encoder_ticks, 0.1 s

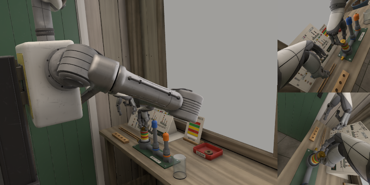R joints 59 27 -77 106 55 -51 11, 520 114 128, 0 -1 -100, 15 99 -1, 20, tips 15 32 134, 27 69 135, 6 67 135, -11 45 63. L joints 4 37 -12 137 38 -83 10, 499 266 182, 4 -3 -100, -87 50 -5, 59, tips 12 -13 134, 26 -88 135, 7 -88 136, -11 -44 71. Torso joints 797. Base. Camera -111 -901 585, 50 84 -21, 85 -53 -7
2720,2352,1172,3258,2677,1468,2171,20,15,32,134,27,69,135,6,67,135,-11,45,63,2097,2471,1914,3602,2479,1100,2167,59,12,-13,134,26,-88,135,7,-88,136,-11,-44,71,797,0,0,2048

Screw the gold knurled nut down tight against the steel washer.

2656,2330,1199,3286,2498,1384,2384,5,18,62,122,24,56,130,6,57,130,-11,45,61,2097,2471,1914,3600,2479,1101,2166,59,13,-13,134,26,-89,135,7,-89,136,-11,-43,71,797,0,0,2048
